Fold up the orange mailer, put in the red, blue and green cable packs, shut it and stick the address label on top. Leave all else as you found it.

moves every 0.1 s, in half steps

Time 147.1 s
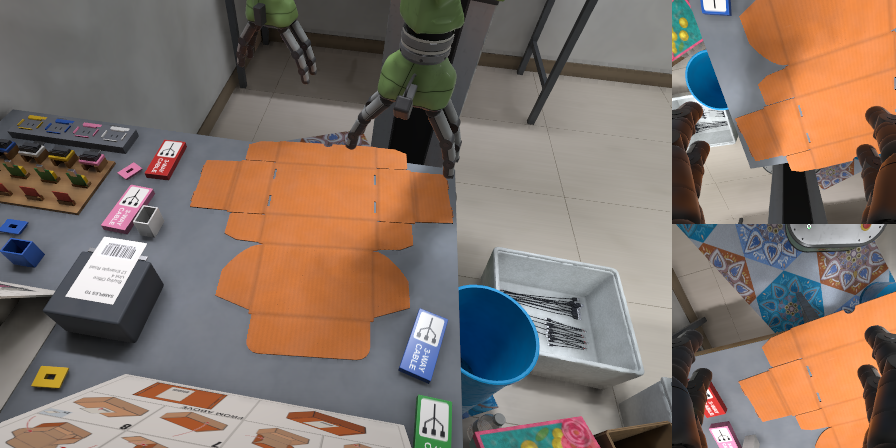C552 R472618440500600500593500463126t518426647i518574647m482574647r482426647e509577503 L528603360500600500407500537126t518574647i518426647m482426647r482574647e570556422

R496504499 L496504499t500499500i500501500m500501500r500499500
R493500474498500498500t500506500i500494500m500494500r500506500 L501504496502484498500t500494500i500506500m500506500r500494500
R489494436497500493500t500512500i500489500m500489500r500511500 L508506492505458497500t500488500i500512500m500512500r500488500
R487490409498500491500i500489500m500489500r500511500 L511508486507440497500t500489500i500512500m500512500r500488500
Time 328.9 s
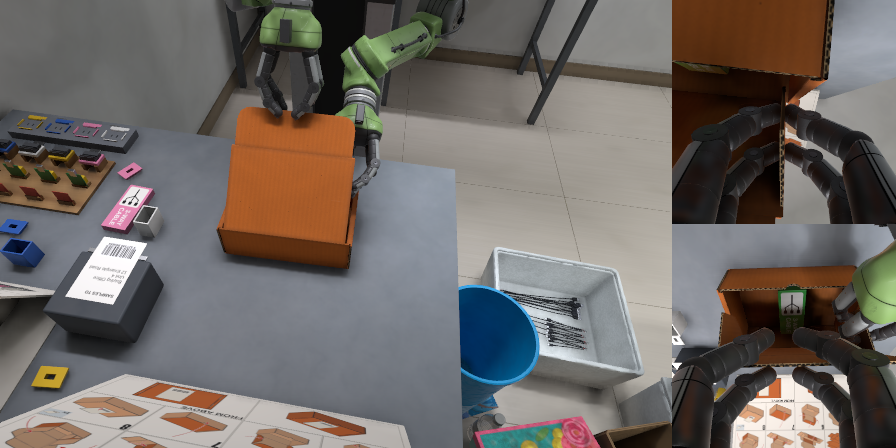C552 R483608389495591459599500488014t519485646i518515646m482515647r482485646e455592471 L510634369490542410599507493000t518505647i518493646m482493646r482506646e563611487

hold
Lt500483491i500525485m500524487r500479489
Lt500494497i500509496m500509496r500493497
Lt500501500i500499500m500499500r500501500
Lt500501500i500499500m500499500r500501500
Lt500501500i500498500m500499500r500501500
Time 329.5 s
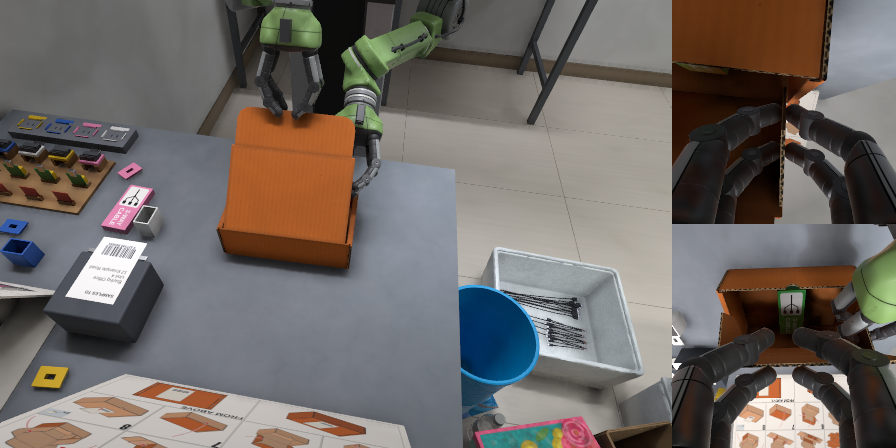C552 R483608389495591459599500488014t519485646i518515646m482515647r482485646e455592471 L510634369490542410599508493001t518508647i518491647m482491647r482508646e563611487

Lt500501500i500498500m500499500r500502500
Lt500506500i500495500m500495500r500506500
Lt500509499i500493500m500492499r500509500
R500502500 Lt500509498i500495500m500494499r500507500
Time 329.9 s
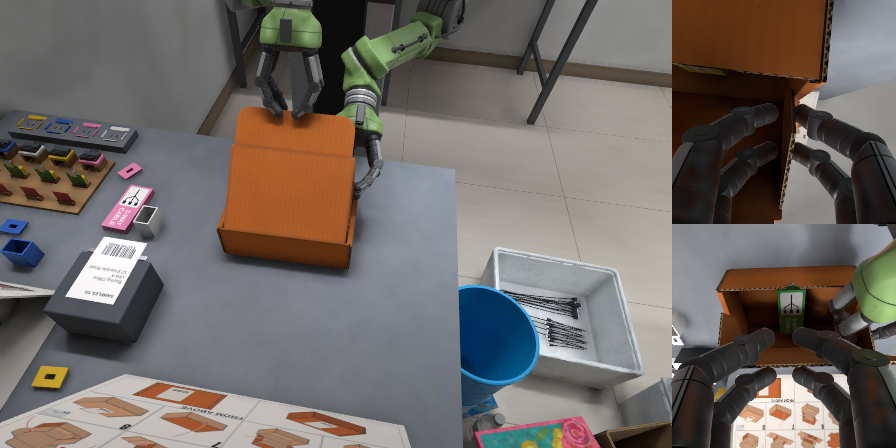C552 R483608389495591459599500488014t519485646i518515646m482515647r482485646e455592471 L510634369490542410599508493014t518515647i518486647m482486646r482514646e563611487

Lr500503500
L499498504t500502500i500497500m500497500r500502500
L502488527t500505501i500492500m500493501r500507500
L508478549500500498500t500510501i500487500m500487501r500513500
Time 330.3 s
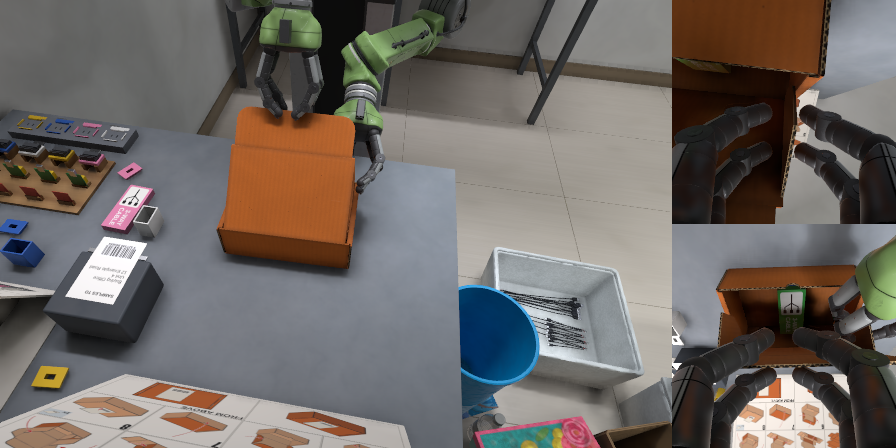C552 R483608389495591459599500488014t519485646i518515646m482515647r482485646e455592471 L511632373490542410599508493024t518521647i518481647m482481647r482519646e564611488

Rr500499500 L521476554507502495500t500515500i500483500m500483500r500517500
L537478545512504492500t500515500i500484500m500483500r500517500
L560484527519506488500
L576486508521508486500i500494500e457484554
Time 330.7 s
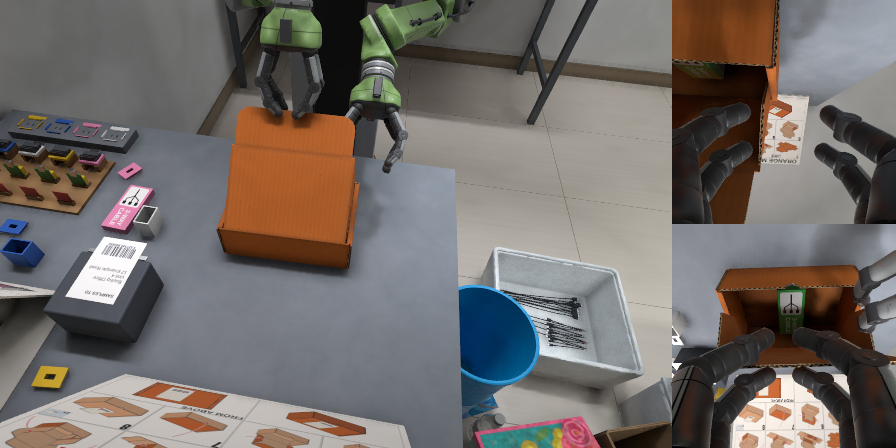C552 R483608389495591459599500488014t519485646i518515646m482515647r482485646e455592471 L520628381490552415599502490057t518537647i518464647m482463647r482537646e569605496

L581476475514506491500e421500532
L574468444e410512490
L541468415e431524434
L504474398502500500500
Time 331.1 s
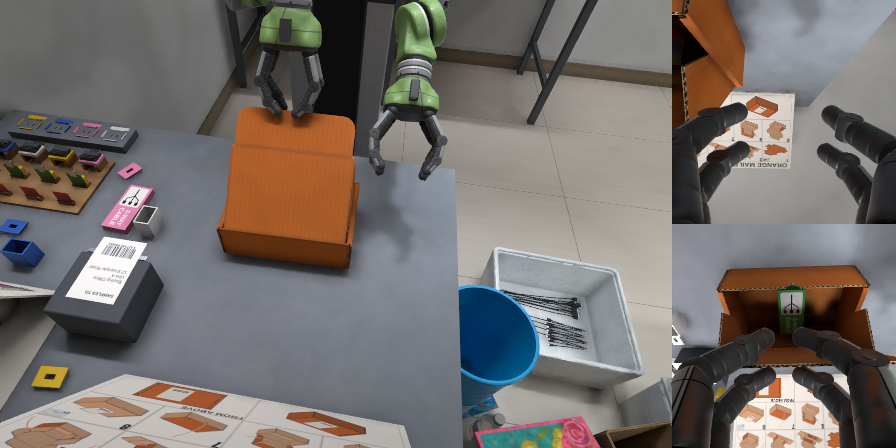C552 R483608389495591459599500488014t519485646i518515646m482515647r482485646e455592471 L532623370490556418599500488059t518538647i518463647m482462647r482538646e553607495

Rr500500501 L468484395512502501500
L441494403526502502500
L420502415538504504500
L410508425544506506500
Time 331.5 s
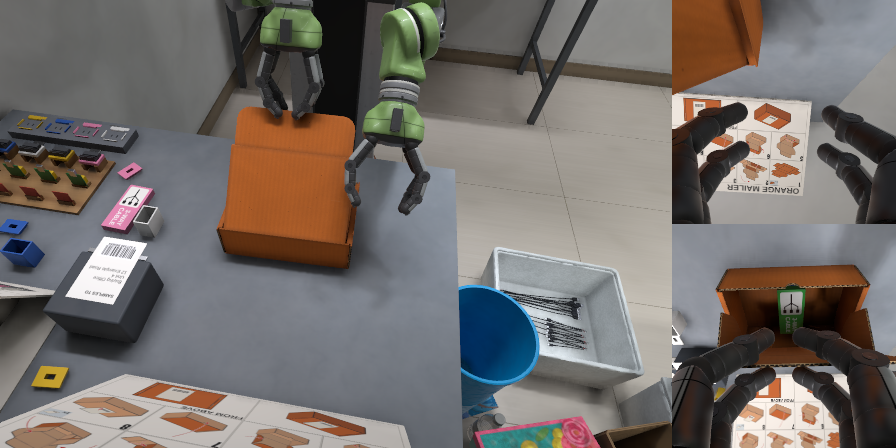C552 R483608389495591459599500488014t519485646i518515646m482515647r482485647e455592471 L519622348487571431599505486059t518538647i518463647m482462647r482538646e547610464

L404518436546506506500
Rr500500499 L399526447548506506500
L396534459550506507500
L398544471550508507500
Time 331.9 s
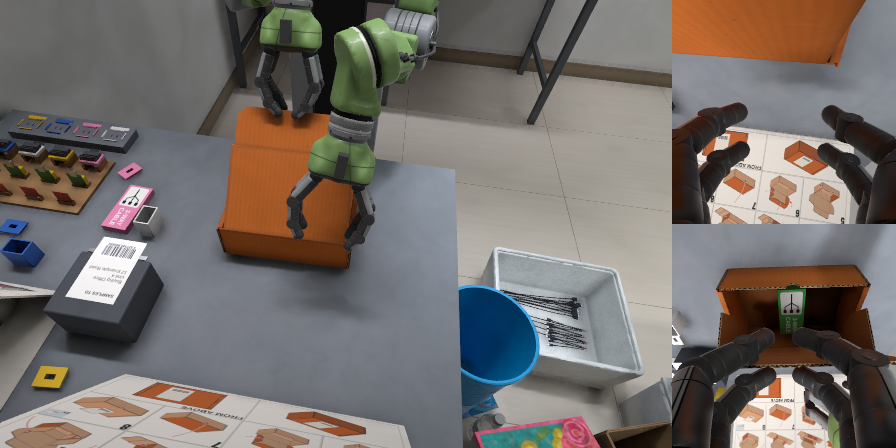C552 R483608389495591459599500488014t519485646i518515646m482515647r482485646e455592471 L497628338481589460598514485059t518538647i518462647m482462647r482538646e536600434

L405552485554508508500
L419556497556508508500
L446552504550506507500
L469552510542506505500
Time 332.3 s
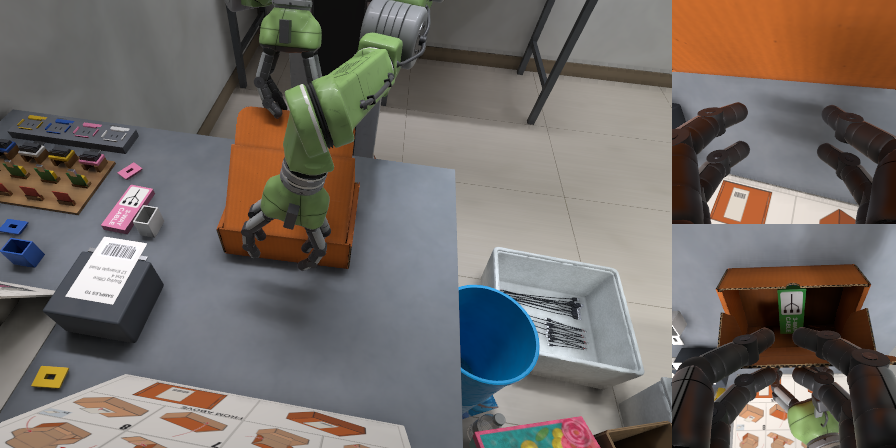C552 R483608389495591459599500488014t519485646i518515646m482515647r482485646e455592471 L483637337476597492597523487059t518538647i518462647m482462647r482538646e526587413

L489554514523502505500
L501552515507500504500
L505536515
Rm500501500 L503514513
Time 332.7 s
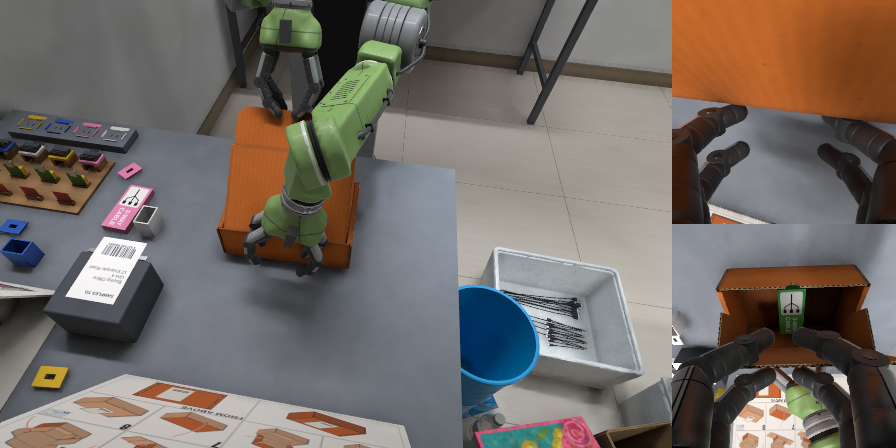C552 R483608389495591459599500488014t519485646i518515646m482515647r482485646e455592471 L482647340474597503596526489059t518538647i518462647m482462647r482538646e526587410

hold
hold
hold
hold
R500518516502498500500e497514505 L501500504e500512500
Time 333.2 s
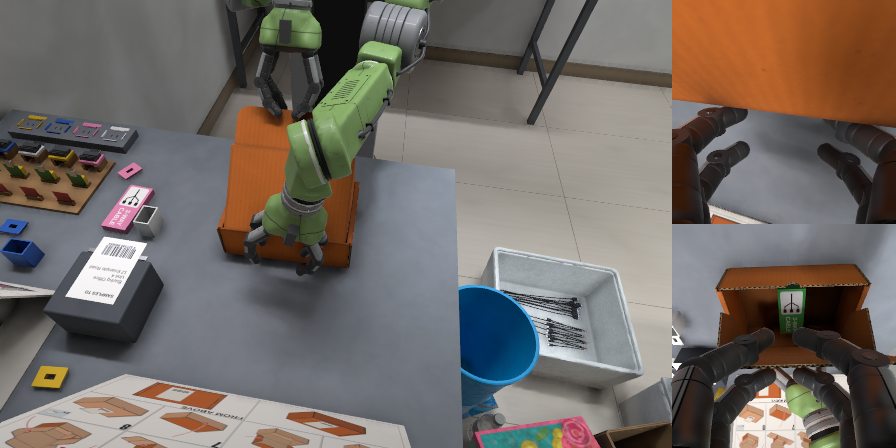C552 R483608389495591459599500488014t519485646i518515646m482515647r482485646e455592471 L482647341474597503596526489059t518538647i518462647m482462647r482538646e526588411

R502536529506498499500e490520516
R502550535508498500500e486518526 Lt501500500
R505554534506500499500
R504562536506500499500
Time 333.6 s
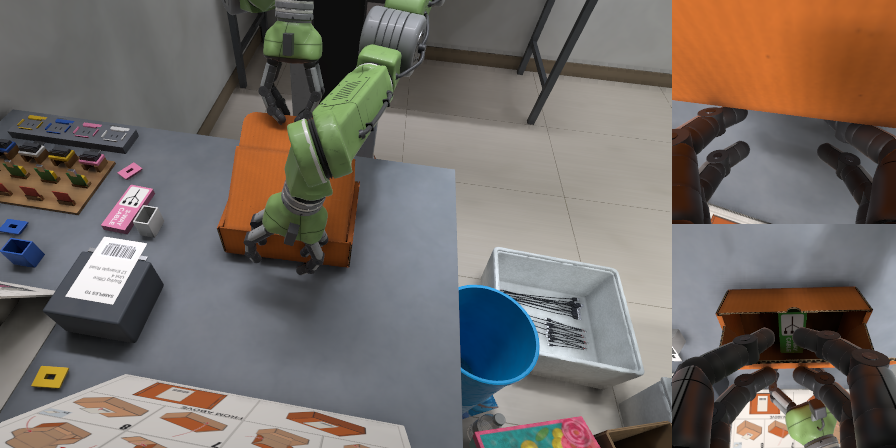C552 R484617395496593463599500489014t519485646i518515646m482515646r482485646e453596476 L482647341474597503596526489059t519538647i518462647m482462647r482538646e526590411

R503566533508500500500
R502570527508500500500 Lt500501500
R502570521506500499500
R501566515506500499500
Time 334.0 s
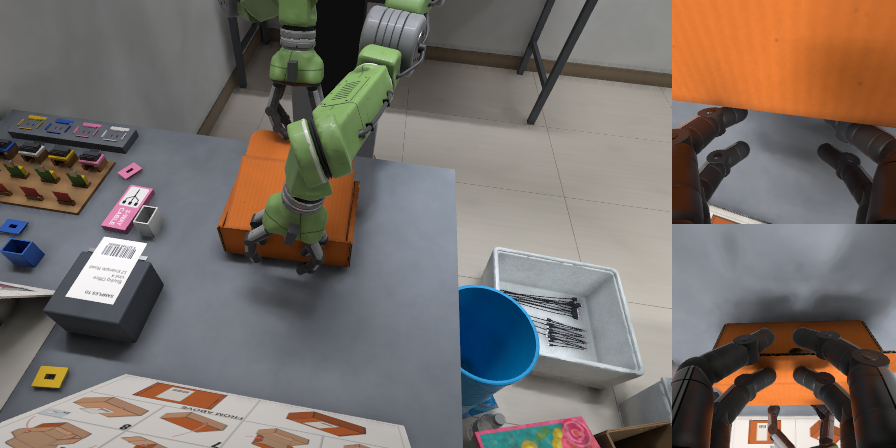C552 R484631400496595468599500489014t519485646i518515646m482515646r482485646e449600482 L482647341474597503596526489060t519538647i518462647m482462647r482538646e526590411

R502562509506500499500
R502556502504500499500 Lt499500500
R500552500m500500501
R499544496498498500500m500500501
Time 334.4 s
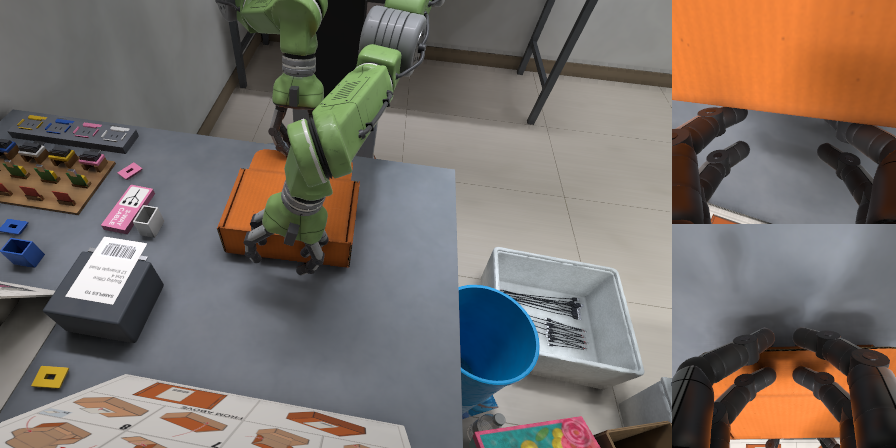C552 R485642401497596471599500489014t519485646i518515646m482515646r482485646e448604483 L482647341474597503596526489060t518539647i518462647m482462647r482538646e526590411

R500540492492498500500 Lt500499500
R499536487485500501500r500500501
R497534487479500504500m500501501
R499518496475500503500
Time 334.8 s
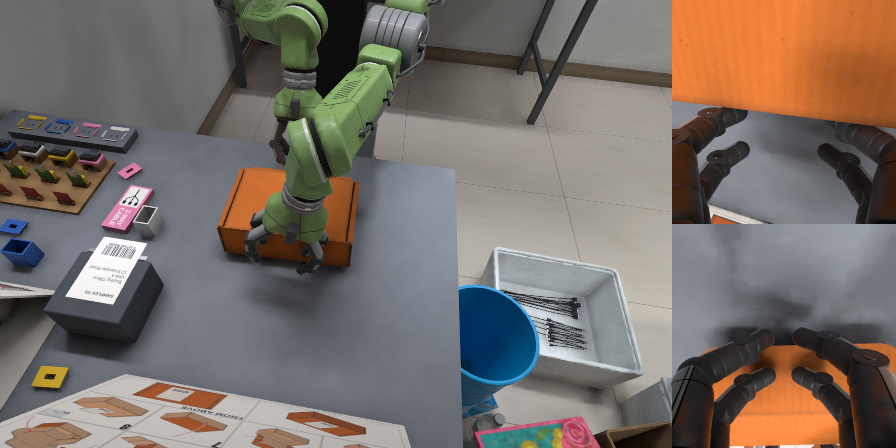C552 R484648399496593463599500489014t519485646i518515646m482514646r482485646e446607486 L482647341474597503596526489060t518538647i518462647m482462647r482538646e526590411

R501504506473500502500m500502501
R500494510473500502500
R500490510473500502500
R502488511473500502500 Lt501500500i500499500
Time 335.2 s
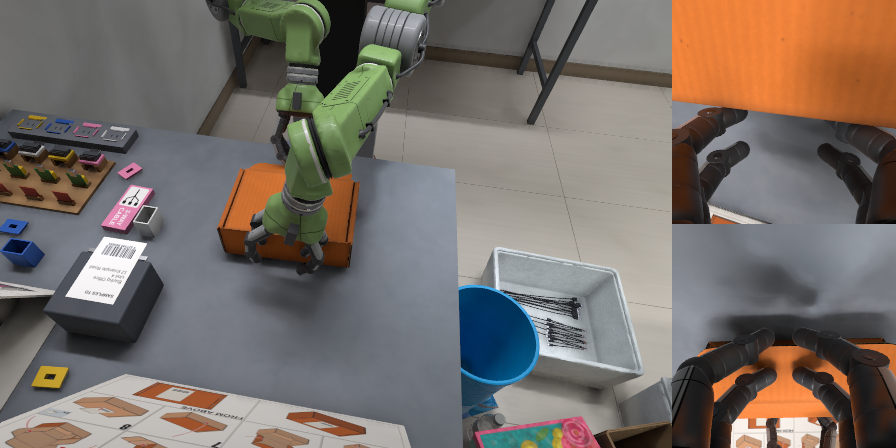C552 R484647400494583444599500489014t519485646i518515646m482515647r482485647e439608493 L482647341474597503596526488060t518538647i518462647m482462647r482538646e526590411

R502488511475500503500
R500482502483500502500
R500476490489500502500
R500472484
